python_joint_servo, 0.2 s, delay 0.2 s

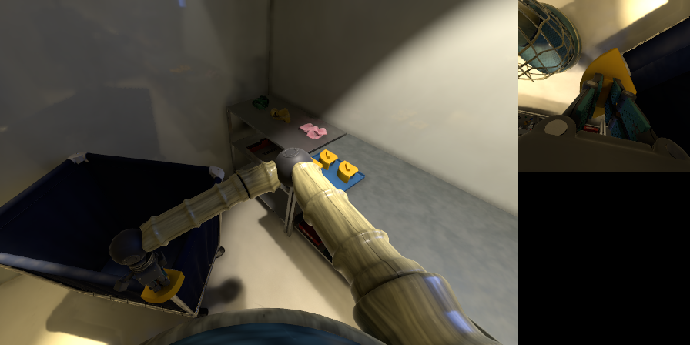R joints 82 -4 75 107 78 79 -7, 423 295 49, 0 0 -100, 86 51 0, 15. Torso joints 772. Base. Head -5 42. Camera 131 -10 768, 74 -6 -67, -9 -100 0
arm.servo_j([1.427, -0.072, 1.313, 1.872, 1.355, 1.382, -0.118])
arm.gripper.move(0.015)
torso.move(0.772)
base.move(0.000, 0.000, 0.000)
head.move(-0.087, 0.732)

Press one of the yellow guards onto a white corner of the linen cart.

arm.servo_j([1.416, -0.067, 1.313, 1.871, 1.351, 1.381, -0.124])
arm.gripper.move(0.000)
torso.move(0.770)
head.move(-0.088, 0.732)
